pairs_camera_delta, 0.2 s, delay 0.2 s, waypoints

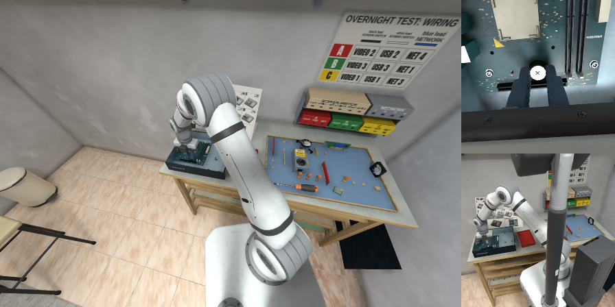R -218 14 836, 0 65 76, 98 16 -14, 18. Base. Camera 1536, 0 -64 -76

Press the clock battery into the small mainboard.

position x=+0 y=+6 z=+7 rotation rx=+0.0 ry=+0.3 rz=+0.4 grip=-18 | base forward=+1 left=+0 turn_left=+0.0
